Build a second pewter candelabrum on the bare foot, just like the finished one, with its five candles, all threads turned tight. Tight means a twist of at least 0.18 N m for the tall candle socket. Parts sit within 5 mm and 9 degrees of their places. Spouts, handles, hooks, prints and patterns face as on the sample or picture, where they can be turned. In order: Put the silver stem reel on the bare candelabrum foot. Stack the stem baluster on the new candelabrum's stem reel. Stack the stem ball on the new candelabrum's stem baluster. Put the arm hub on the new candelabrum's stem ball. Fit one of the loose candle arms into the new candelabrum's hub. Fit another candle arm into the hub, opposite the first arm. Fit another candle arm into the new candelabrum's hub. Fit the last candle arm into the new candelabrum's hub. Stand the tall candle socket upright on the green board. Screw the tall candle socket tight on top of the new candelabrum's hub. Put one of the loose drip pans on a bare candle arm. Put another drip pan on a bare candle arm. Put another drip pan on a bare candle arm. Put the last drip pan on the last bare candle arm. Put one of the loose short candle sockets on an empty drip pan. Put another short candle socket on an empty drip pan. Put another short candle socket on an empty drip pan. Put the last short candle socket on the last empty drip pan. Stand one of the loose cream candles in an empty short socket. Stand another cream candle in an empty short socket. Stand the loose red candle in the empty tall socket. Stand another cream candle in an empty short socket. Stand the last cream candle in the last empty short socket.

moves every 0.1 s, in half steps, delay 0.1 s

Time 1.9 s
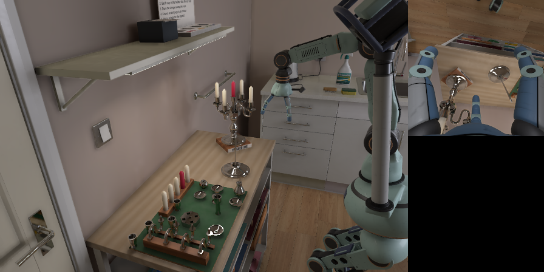C526 R585631577500600501431500427142t500418647i571541647m429541647e655549530

hold
R500494500
R500480500e500482500
R500464502e500462500
R498450504e500452500
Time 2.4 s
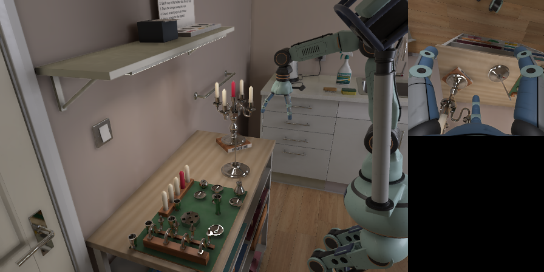C526 R585627577499600501431500427142t500418647i571541647m429541647e656547530

R498448502500500500500e500452498
R498450500e500452498
R500456500e500452500
R500460500500500500500e498452500
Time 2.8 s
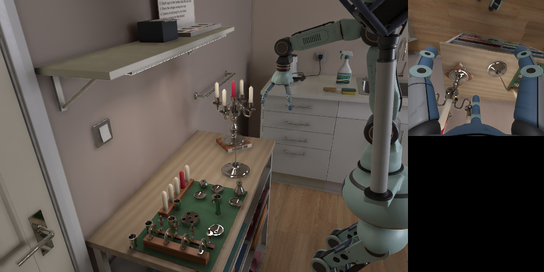C526 R585616578499600501431500427142t500418647i571541647m429541647e656537530

R500468500e498452500
R500478500e494452503
R502496498
hold
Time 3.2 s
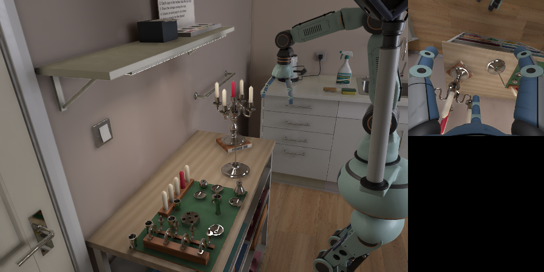C526 R585609578499600501431500427142t500418647i571541647m429541647e655527530

R504504497498500498500
hold
hold
R496500503
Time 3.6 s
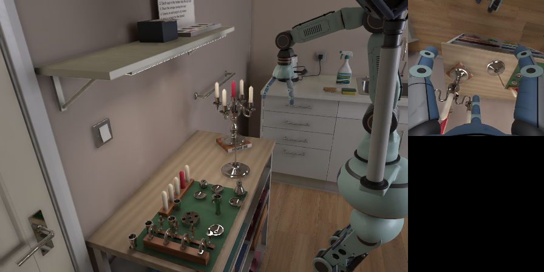C526 R585610577500600500431500427142t500418647i571541647m429541647e655526530

B501502501
B502505503
B503509505
B503513507
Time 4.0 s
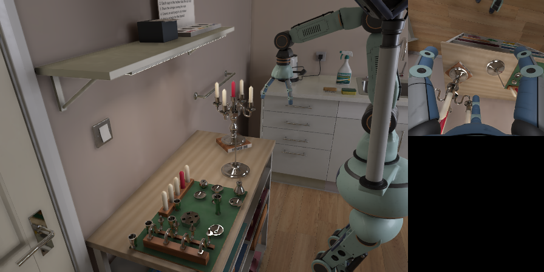C526 R584611576500600500432500427142t500418647i571541647m429541647e654526530

B504516509
B505520511
B506523513
B507525514
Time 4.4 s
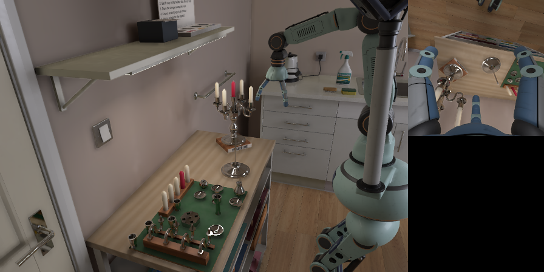C526 R575611570500600500434500425142t500418647i571541647m429541647e648526526

B508528516
B509530517
B509533519
B509534519
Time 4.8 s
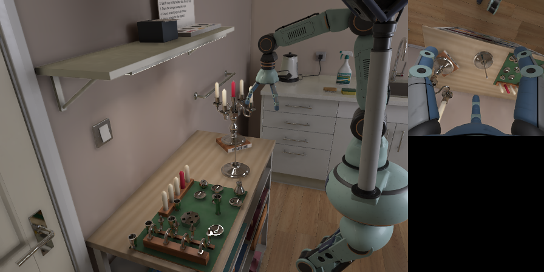C526 R562611558500600500437500422142t500418647i571541647m429541647e637526518

B509536520
B510537521
B510539522
B511539522
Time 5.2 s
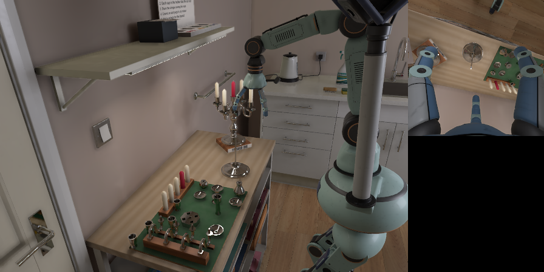C526 R546610543500600500442500418142t500418647i571541647m429541647e624526508

B511539522
B510539522
B510539522
B510538522
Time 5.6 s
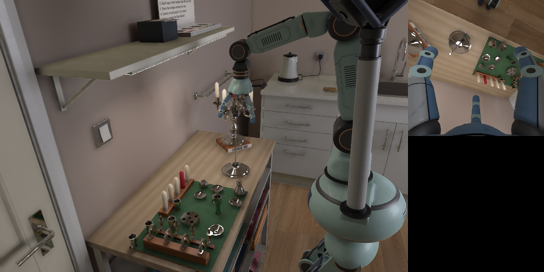C526 R530611525500600500448500415142t500418647i571541647m429541647e610526495

B510537521
B510536520
B509534519
B508531518
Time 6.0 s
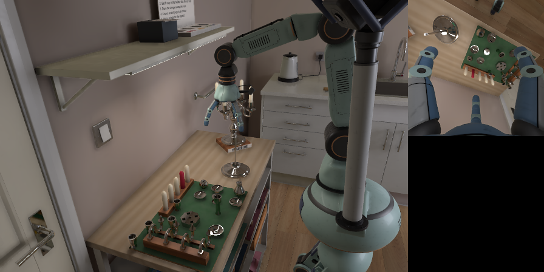C526 R516610508500600500454500411142t500418647i571541647m429541647e597526483

B508529516
B508527515
B507525514
B506522512
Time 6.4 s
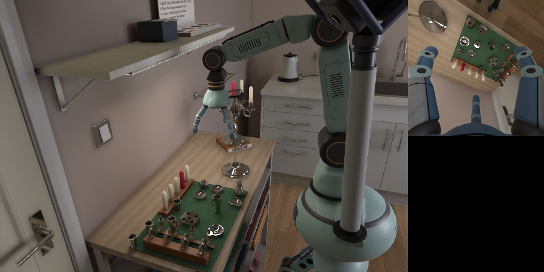C526 R506610493500600500458500409142t500418647i571541647m429541647e588526472

B505519510
B504515509
B503511507
B502507504
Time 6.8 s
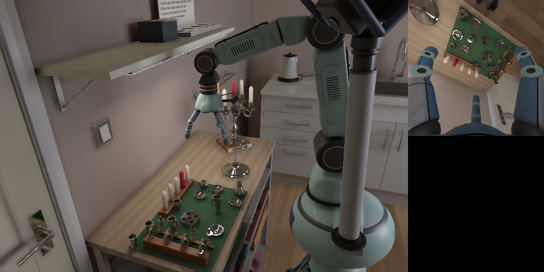C526 R500611484500600500461500408142t500418647i571541647m429541647e582526465

B501504502
hold
hold
hold
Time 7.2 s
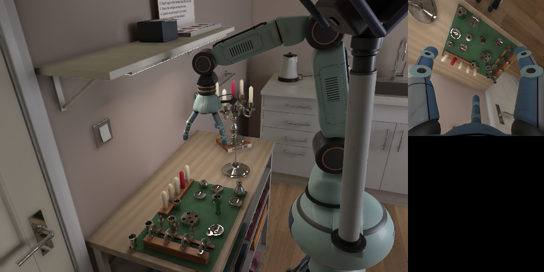C526 R499610483500600500461500408142t500418647i571541647m429541647e581526463

hold
hold
R502516502t500504500i496498500m504498500
R505536505t500512500i490494500m510494500
R509558509i490494500m510494500
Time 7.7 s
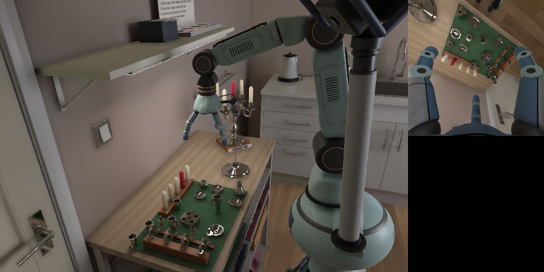C526 R499612483500600500461500408142t500419647i570540647m430540647e581526463

R511572511t500510499i491495499m509495499
R512586514t500507500i491495500m509495500
R514596518498500500500t500506500i490495500m510495500
R512602518t500505500i490494500m510494500
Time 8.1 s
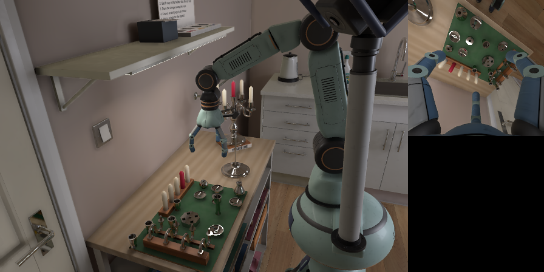C526 R501627485500600500461500408117t500433647i557533647m443533647e577527465

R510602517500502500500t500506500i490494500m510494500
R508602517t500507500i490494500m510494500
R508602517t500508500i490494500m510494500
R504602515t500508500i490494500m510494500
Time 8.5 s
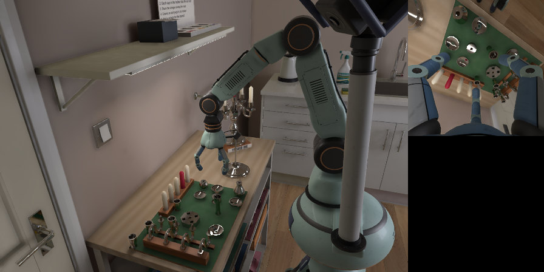C526 R503649489500600499461499408094t500440647i545526647m454526647e566531469

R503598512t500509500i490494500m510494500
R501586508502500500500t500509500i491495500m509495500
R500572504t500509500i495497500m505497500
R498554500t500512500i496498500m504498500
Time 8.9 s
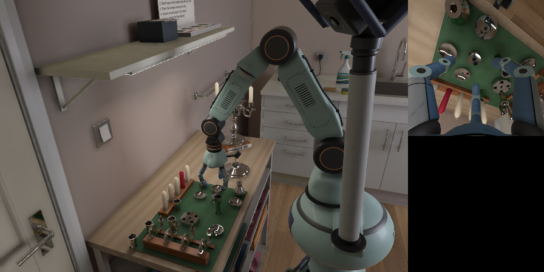C526 R504670492501600499461500408070t500451647i534520647m466520647e552538475

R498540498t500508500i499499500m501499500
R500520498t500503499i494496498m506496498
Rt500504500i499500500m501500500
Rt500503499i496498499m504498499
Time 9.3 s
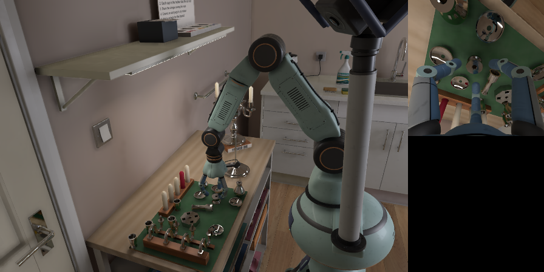C526 R503680492501600500461500408057t500461647i530517647m470517647e546543477

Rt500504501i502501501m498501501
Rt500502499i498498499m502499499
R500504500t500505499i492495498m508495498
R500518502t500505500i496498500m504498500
